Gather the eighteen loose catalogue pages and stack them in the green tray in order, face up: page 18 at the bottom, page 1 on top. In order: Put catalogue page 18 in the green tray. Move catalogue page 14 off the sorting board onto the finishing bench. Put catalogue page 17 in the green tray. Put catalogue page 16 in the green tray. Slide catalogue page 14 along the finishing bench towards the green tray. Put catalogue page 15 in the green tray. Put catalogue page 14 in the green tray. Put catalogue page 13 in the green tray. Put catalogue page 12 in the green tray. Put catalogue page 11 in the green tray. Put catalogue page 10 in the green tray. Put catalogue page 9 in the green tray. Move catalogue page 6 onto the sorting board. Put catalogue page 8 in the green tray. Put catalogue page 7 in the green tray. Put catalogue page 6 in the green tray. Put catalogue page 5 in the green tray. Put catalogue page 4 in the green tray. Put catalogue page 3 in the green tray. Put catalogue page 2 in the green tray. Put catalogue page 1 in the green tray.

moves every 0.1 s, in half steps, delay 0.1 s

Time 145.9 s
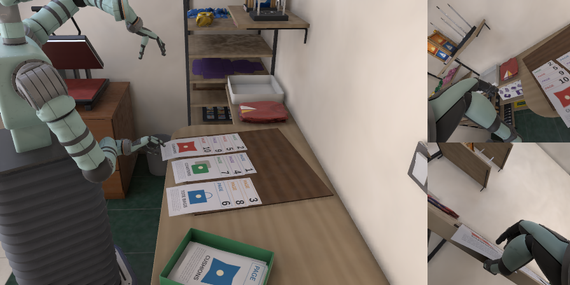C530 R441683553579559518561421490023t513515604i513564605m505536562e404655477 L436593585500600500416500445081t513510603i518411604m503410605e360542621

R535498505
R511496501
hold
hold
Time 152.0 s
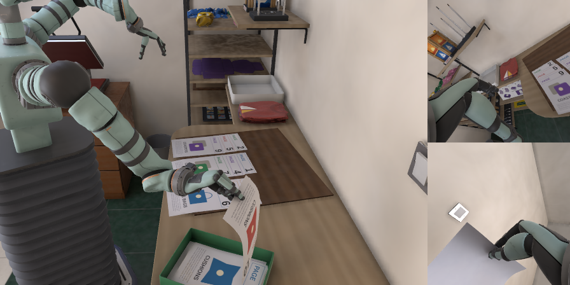C530 R511621396582550472538416462000t512534606i514545606m505537559e425560408 L436593585500600500416500445081t513510603i518411604m503410605e359542621

hold
hold
hold
hold
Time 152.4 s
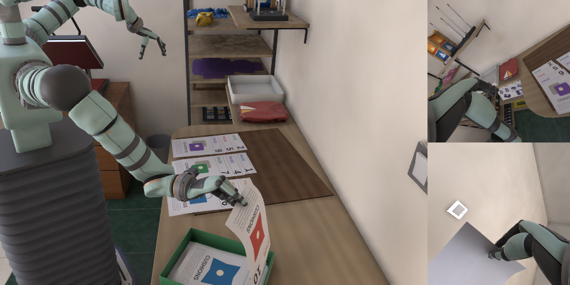C530 R512622395582550471538416462000t512534606i514545606m505537559e425561408 L436593585500600500416500445081t513510603i518411604m503410605e359542621

hold
R496498501
hold
hold
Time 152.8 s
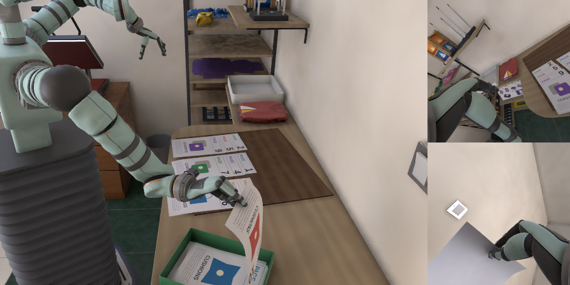C530 R512622394582550471538416462000t512534606i514545606m505537559e425561408 L436593585500600500416500445081t513510603i518411604m503410605e359542621

hold
hold
hold
hold
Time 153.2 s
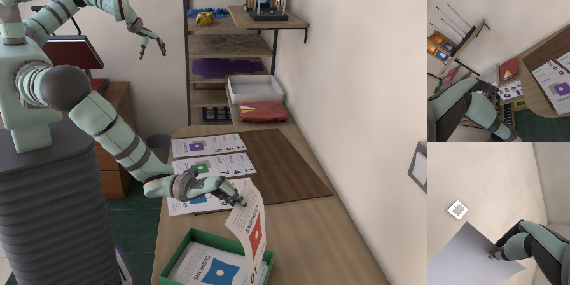C530 R512622395582550471538416462000t512534606i514545606m505537559e425561408 L436593585500600500416500445081t513510603i518411604m503410605e359542621

hold
R487506494
R477522489
R482552491
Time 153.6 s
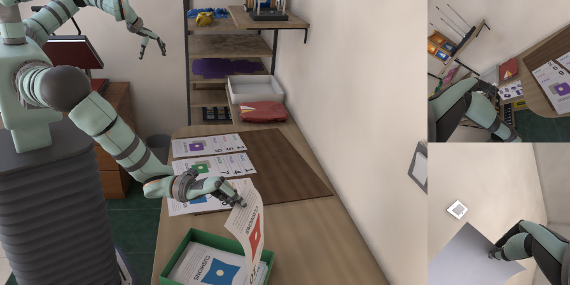C530 R511623394582550471538416462000t512534606i514545606m505537559e425562408 L436593585500600500416500445081t513510603i518411604m503410605e359542621

R485576501
R464568518500502500500
R435548532
R424540538
